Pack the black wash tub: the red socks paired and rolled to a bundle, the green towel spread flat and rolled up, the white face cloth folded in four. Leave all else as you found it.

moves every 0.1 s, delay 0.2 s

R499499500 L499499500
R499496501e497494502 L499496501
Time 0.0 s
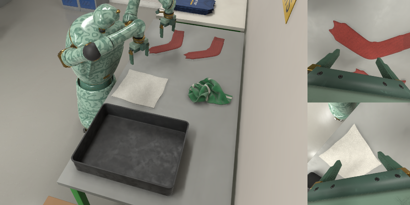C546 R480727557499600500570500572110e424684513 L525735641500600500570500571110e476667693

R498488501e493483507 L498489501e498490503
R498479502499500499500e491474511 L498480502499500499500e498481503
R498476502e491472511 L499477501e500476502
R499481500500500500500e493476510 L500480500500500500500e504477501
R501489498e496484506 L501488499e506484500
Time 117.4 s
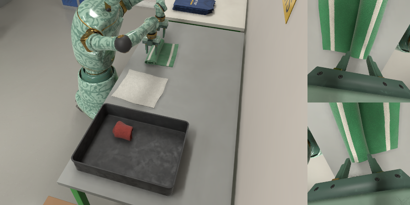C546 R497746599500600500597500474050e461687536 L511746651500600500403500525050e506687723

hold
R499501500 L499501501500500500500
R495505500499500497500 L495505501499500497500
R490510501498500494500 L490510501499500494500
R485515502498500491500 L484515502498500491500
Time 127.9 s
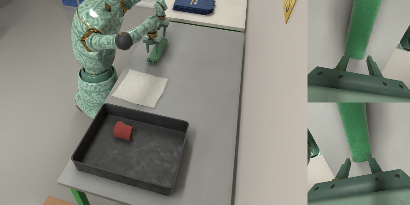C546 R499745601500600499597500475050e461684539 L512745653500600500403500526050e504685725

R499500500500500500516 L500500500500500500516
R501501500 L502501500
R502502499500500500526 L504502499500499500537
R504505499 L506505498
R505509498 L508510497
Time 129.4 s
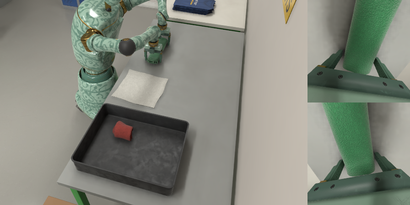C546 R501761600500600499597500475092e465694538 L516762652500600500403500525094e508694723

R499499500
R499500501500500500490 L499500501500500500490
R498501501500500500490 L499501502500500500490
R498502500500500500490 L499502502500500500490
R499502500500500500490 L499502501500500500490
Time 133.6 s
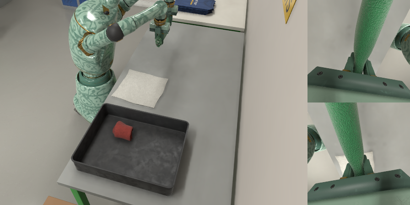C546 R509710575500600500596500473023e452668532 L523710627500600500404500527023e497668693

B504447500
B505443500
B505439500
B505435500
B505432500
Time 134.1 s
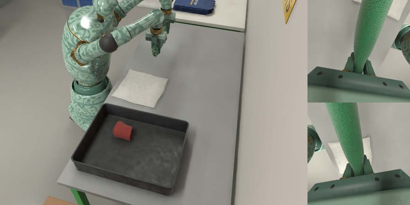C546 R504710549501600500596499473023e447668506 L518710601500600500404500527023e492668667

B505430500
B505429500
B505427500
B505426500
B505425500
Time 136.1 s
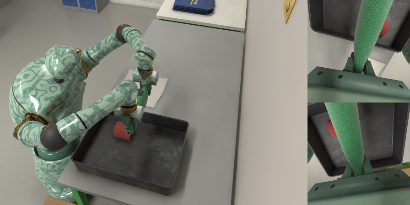C546 R477710411501600500596500473023e419668368 L491710463500600500404500526023e464668529

B502480500
B501486500
B500492500
hold
hold
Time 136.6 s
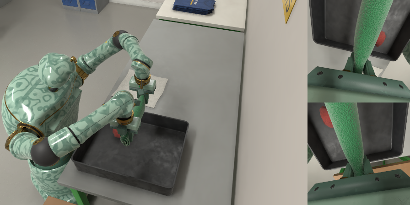C546 R475710398501600500596500473023e417668355 L489710450500600500404500526023e462668516

hold
hold
hold
hold
R510503495499500498500 L511503495500500498500
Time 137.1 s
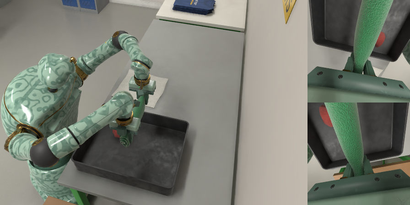C546 R474710397501600500596500473023e417668355 L489710450500600500404500526023e462668516

R522508489499500497500 L523508489499500497500
R535514483499501495500 L537514484499501495500
R544517479498501494500 L546517481498501493500
R547518478498501493500 L549519478498501492500
R546519477498501492500 L549520479498501492500
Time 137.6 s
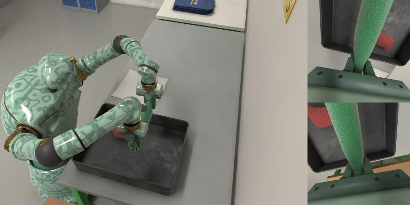C546 R485714393505600499596495473023e420671356 L500714444505600499404505527023e464671510

R542525479497501493500 L544525481498501492500
R535531483497501494500 L537531484499501493500
R522538490 L525539491
R509543495 L511544496
R499543499501500501500 L500544501500500501500
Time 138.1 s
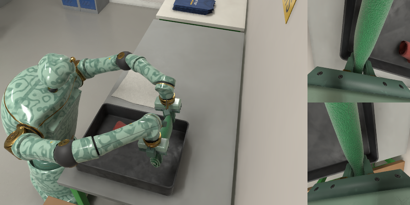C546 R507727383515599496595485472023e430681362 L522727434515599496405515528023e468682492

R492541502502500504500 L492541504501500504500
R485536504503500509500 L486536506503500509500
R481532505503500513500 L482532507504500513500
R480527506504500515500 L481527506504500515500
R480525506504500515500 L482525507504500515500
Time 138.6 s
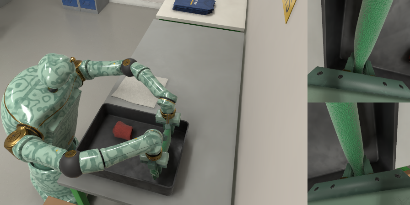C546 R504748383506600499596494471023e433692358 L520748434506600498404506529023e472693493

R484519504503500513500 L485520506504500513500
R488514503502500510500 L489514505503500510500
R494508501502500507500 L494508503502500506500
R499504500 L499503501501500503500
hold
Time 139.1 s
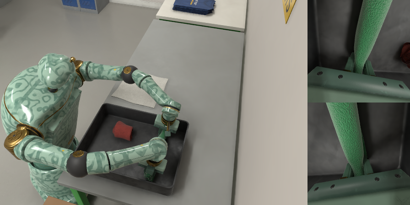C546 R497758385484599504595517472023e436698362 L512759437484599504406483529022e473700488

R499501500500500501500
hold
hold
R501501499499501500510 L501501501501500500510
R502500499499501500523 L503501501501500500523
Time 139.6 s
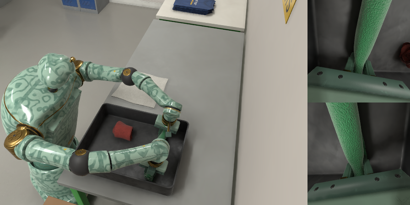C546 R497759385482598505594519472023e438699364 L513759436482598504406482529022e472701486

R504501498 L505502500
R505501498500500500517 L506501499500500500517
R506500498 L506500498
R506502498500500499517 L507499498500500500517
R506501498 L507500499501500499500
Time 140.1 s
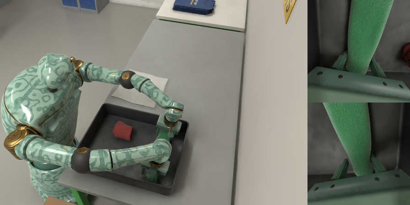C546 R500758384482598505594519471062e439700366 L515759436482598505406481528062e471703482

R505500498499500499508 L506497498500500498507
R503488499498500497500 L504486499499500496500
R501475500498500494500 L501473500499500494500
R498462503498500492500 L498461503498500491500
R495455507498500490500 L495455506497500490500
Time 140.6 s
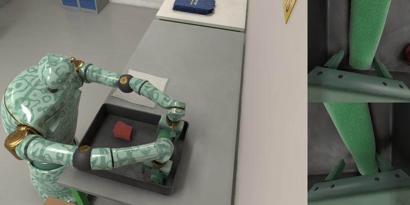C546 R503755383486599503595514471087e439699368 L519756435486599504405485528086e469705477

R491454514498500492485 L491453515497500492486
R487457523498500495500 L487457525498500495500
R484462530499500498485 L485461534499500498484
R483465534500500499500 L484465538
R484470531500500500491 L485470535500500501492
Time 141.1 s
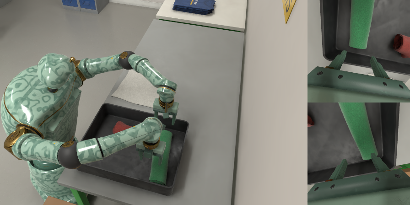C546 R498733391500600499596500471059e432684363 L514733443500600501404500529059e470685498

R487476524 L487476528
R491485516 L491484518
L496493508
R499499501
hold
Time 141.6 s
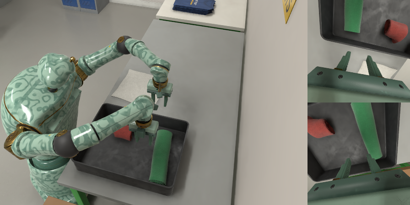C546 R491721403500600499596500471048e429675368 L508721458500600500404500529048e466675516

hold
hold
R499499500
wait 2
B499501500
B498506500
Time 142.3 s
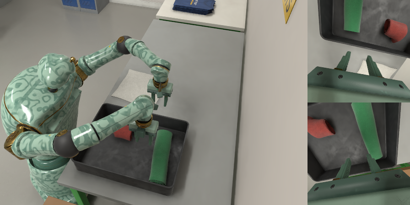C546 R492721403499600499596500471048e429675368 L508721458499600501404499529048e466675516

B496514500
B493522500
R500498502500500500500 B490529500
R499498501 B488535499
B486541499
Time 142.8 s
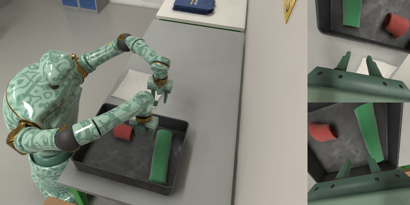C546 R491721410499600499596500471048e429675374 L508721465499600501404499529048e466675521

B485546499
B483550500
B482554500
B481556499
B481558499
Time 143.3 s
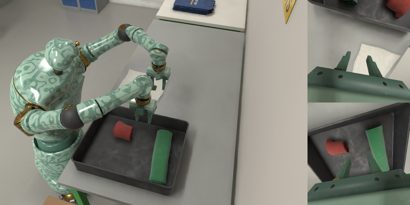C546 R490721435499600500596500471048e428675397 L506721490499600501404499529048e465675545

B480559499
B481558500
B481556500
B482554499
B483550499
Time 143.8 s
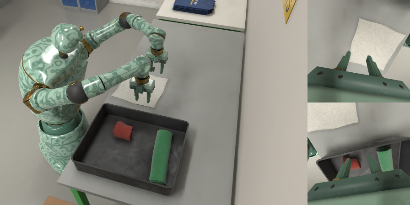C546 R488720468500600499596500471048e426675429 L505721522499600501404499529048e463675577

B485545500
B487540500
B489534500
B491527500
B493521500
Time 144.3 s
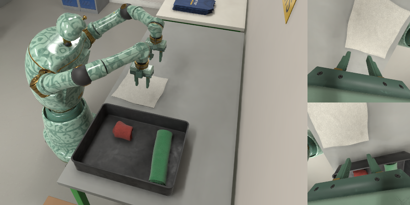C546 R486720493499600499595500470048e424675456 L503721548499600501404499529048e462675604

B495513500
hold
hold
hold
hold
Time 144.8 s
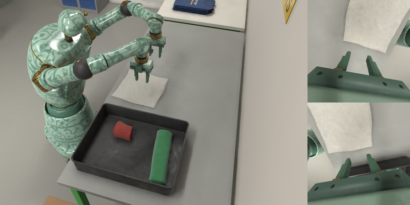C546 R486720501499600499596500470048e424675466 L503721556499600501404499529048e461675614

hold
hold
hold
R504508499 L505508498
R510517498500501500500 L512517496500501500500
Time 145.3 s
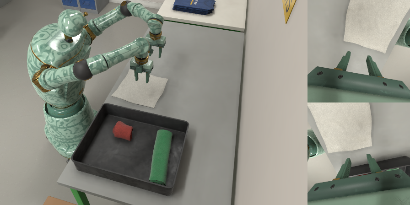C546 R486720501499600499596500470048e424675466 L503721556499600501404499529048e461675614

R516528496500502500500 L520528494500502500500
R519534495500503500500 L524533493500503499500
R521536494500503499500 L526536492500503499500
R521535494500502499500 L525535492500503499500
R517529495500502499500 L521530493499502499500
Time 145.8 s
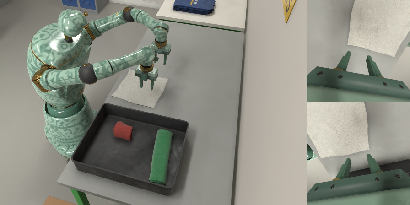C546 R493733499499600500594501467048e428682468 L512733553499600501405499532048e465682609

R512522497 L516522495499502499500
R506511499 L508511497
hold
R500499500
hold
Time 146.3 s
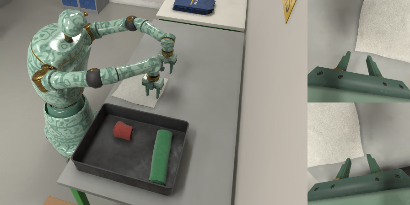C546 R501745497500600500594500465048e433692471 L521746550499600500406500535048e468692600

hold
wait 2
L500499501
R499498501 L500499501
hold
R499499501
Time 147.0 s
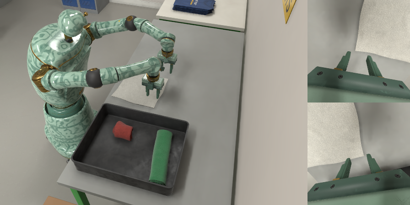C546 R501745497500600500594500465048e433692471 L521745550500600500406500535048e468692600

hold
hold
R500506499 L499505499
R499517497501500501500 L498516498501500501500
R499526496501500502500 L498526497
R500529496501500502500 L498529496501500501500
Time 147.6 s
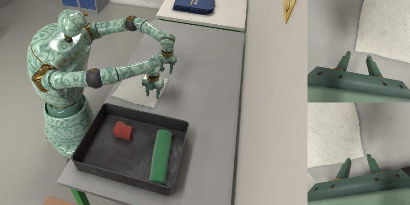C546 R501747497500600500594500465048e433692471 L520747550500600500406500535048e468692600

R500526496 L498526496500500502500
R499521497501501501500 L498520497
R499514498 L499510498
R499507500500500500500 L499500499501500500500
R499503500 L499498500
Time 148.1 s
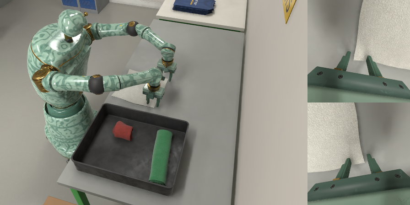C546 R501761495497600502593504464048e435700470 L520760548497600501407497535048e470700598

R499503500 L499500500
R499503501500500500488 L499502501500500500488
R497503501 L498501501
R496503501500500500483 L497500501500500500476
R496502501 L497499501
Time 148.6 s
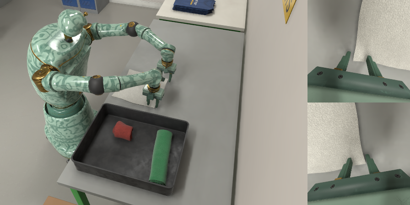C546 R500762495497600502593504464036e435701469 L520761548497600502406496535037e470700597

R497502501499500500490 L496499501500500500488
R496502501 L496499501
R496503501500499499493 L497499501499500500488
R496502501500499500493 L496499501
R497502501500500500500 L497500501500500500500
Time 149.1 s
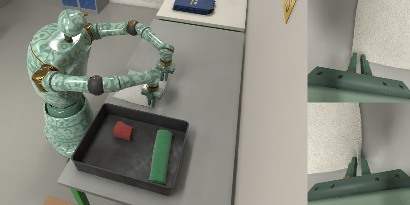C546 R499761496496600501593504464008e434700468 L518761548497600502407496535000e470700600

L498501501
L499502500
hold
L500500500
hold
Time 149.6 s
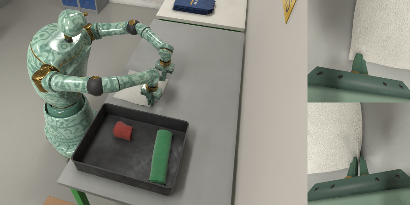C546 R498761496497600502593503465007e434700467 L517761549497600501407496535000e470699601

hold
L500493500500500500512
L502486500500500499535
L507480498499500498500
L510478496499500498513
L511480495
